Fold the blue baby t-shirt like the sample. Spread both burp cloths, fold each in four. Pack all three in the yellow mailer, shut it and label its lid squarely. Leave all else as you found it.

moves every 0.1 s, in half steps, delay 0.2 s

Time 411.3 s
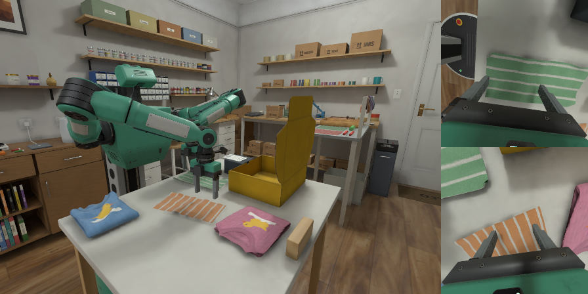C515 R487590431500600500580500440076e404502404 L469589492500600500581500441106e523504561

R494488505500538500500 L504498502
R492490507500538500496 L504498502497498503495
R492492507500538500500 L506498500
R492492507500538500500 L506498500497500500500
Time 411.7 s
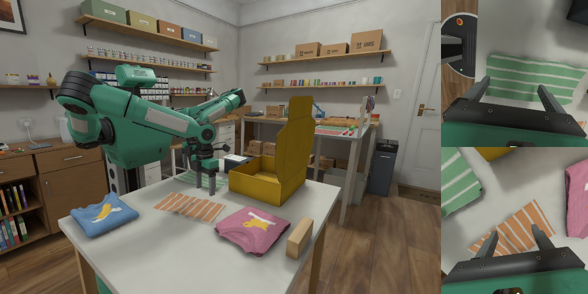C515 R486587432500600500561500420071e403497406 L470587492499600499581500441098e524504563

R492492507499536498500 L506498500497500500500
R491492508499536498500 L504498502497500503496
R491492508502538499500 L507498502
R492494509502538499496 L507498502498500501500
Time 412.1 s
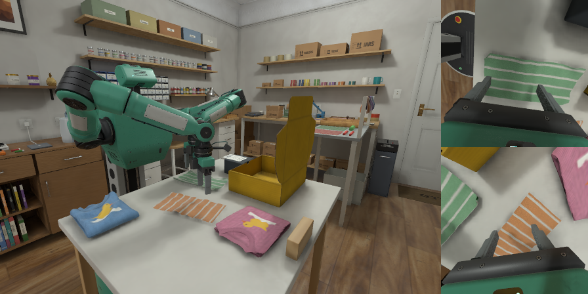C515 R485585433500600499536499407071e403494407 L471586492498600497581500442094e524505565

R491494508500538500500e503482513 L507498499497498500500
R489494509500536500495e503482513 L506498500497500500495
R491494511500536500500e500496503 L507498502497500503500
R489496509500538500500e498510491 L507498502
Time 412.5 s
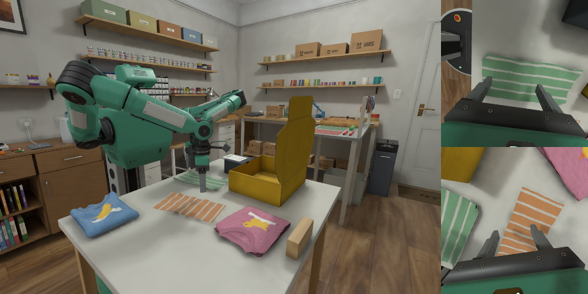C515 R483584435500600499509500400066e402491409 L473586492497600496582500442089e525506568

R489496509500538500500e498506494 L508498501
R489496509500538500497 L508498501497500500496
R489496512500538500500 L508498501
R491496514500538500500 L508498501497498503497
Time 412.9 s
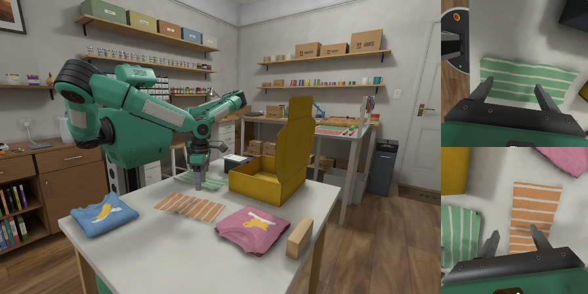C515 R482583437500600500485499401066e401490409 L475586492496600495582500442089e526507570

R489498512500538500500e501500502 L508498501
R488498510502538499500e498510491 L508498501498500501500
R488498510502538499500e495506491 L508498501497500500500
R488498513503538497500e497498500 L506498500497500500496
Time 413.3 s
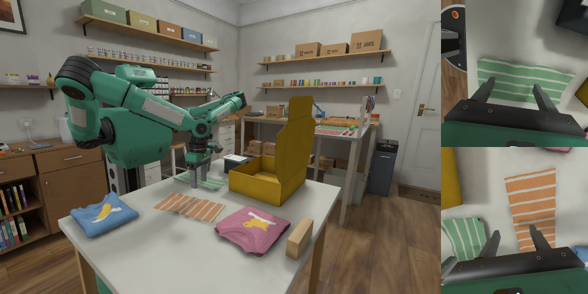C515 R480583439499600499458499409063e401488411 L477586492495600492582500443082e526508573

R487500519504536499500 L507498502497500503500
R486500520504536499500 L507498502
R486498520504538499500 L508498501
R484500522504538499500 L506498500498500501495
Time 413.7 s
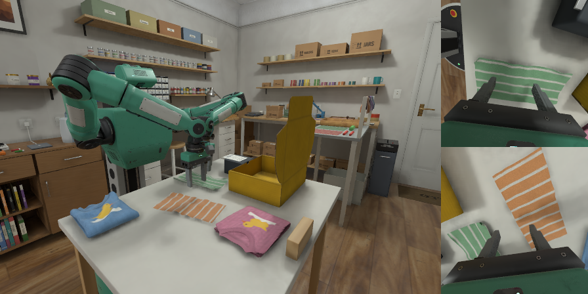C515 R477583442500600502432502427063e399487410 L479586492493599490582500443078e527509576

R484500522504536499500 L506498500497498503500
R485500526506536500500e496508493 L506498500
R485500526506538500500e496510490 L506498500497500500500e500500506
R485502526504538499500 L504498499497500500496e500498506
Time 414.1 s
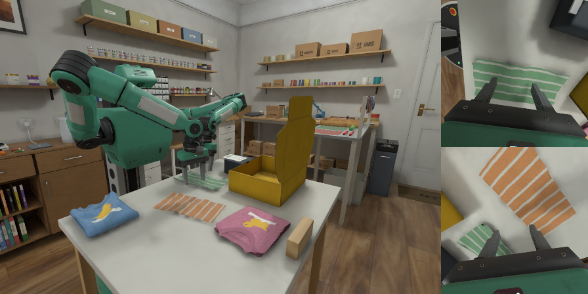C515 R475583447502600505415504448063e398484412 L481586493492599489582500443073e527510578

R487500527504538499500 L503498500
R487500530504538499500 L504498502498500501500
R488500529504538499500 L504498502497500503500
R488500529504536499500 L503498500497500503495
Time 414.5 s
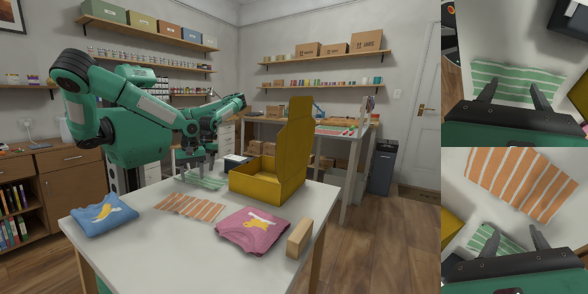C515 R472584453503600508403505474063e398483412 L482586492492599488582500443069e527510580

R489502530504538499500
R491502529504538499500 L500498500498498501500
R496502532506536500500 L500498500496498501500
R499504538507534502500
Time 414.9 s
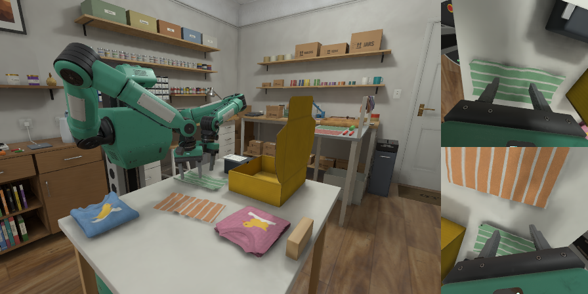C515 R470584458506599509400506499063e398478417 L483586492490599486582500443064e528511581

R502504546508534503500
R507506547510534502500 L498500501500500500497
R509508547508534501500 L498500501500500500497
R509508547507534502500
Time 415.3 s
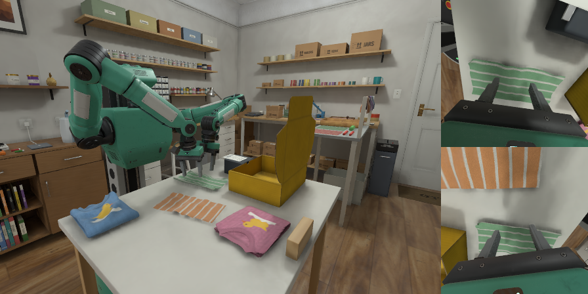C515 R471585467507599512404503528063e401475423 L483586492490598484583500444064e528512583

R509506540507534502500
R505502530508532501500 L497498500500500500497
R500500516506520500500
hold
